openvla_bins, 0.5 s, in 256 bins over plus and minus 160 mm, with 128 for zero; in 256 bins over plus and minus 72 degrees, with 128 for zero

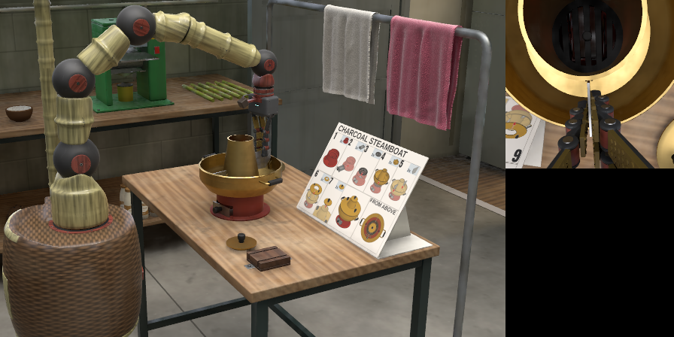R 32 -56 2284, -1 95 31, -64 -24 73, 2. Base. Camera 1620, 0 -95 -31

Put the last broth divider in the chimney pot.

128 132 130 128 128 129 0 128 128 128
